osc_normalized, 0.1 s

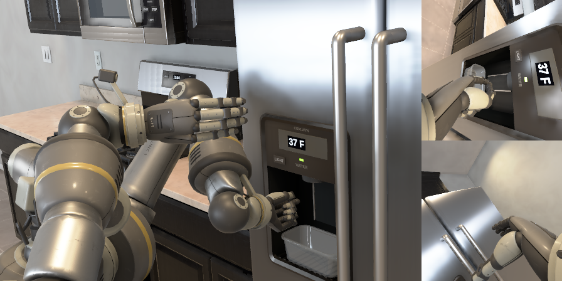R 446 105 1488, 34 93 -13, 93 -32 17, 81, tips 13 -10 103, 18 89 104, 3 90 105, -11 90 102, -24 88 86. L 484 377 1240, 73 68 11, 46 -60 65, 0, tips 27 -66 79, 24 -93 102, 4 -34 53, -8 -32 50, -18 -32 46. Camera 859 -698 1693, -45 85 -27, 89 45 -8

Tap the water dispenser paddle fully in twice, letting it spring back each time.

[0.000, 0.000, 0.000, 0.000, 0.000, 0.000, -1.00, 0.000, 0.000, 0.000, 0.000, 0.000, 0.000, 0.000, 0.000, 0.000, 0.000, 0.000, 0.000, 0.000, 0.000, 0.000, 0.029, 0.046, -0.067, -0.011, -0.045, 0.040, 1.00, 0.000, 0.000, 0.000, 0.000, 0.000, 0.000, 0.000, 0.000, 0.000, 0.000, 0.000, 0.000, 0.000, 0.000, 0.000]
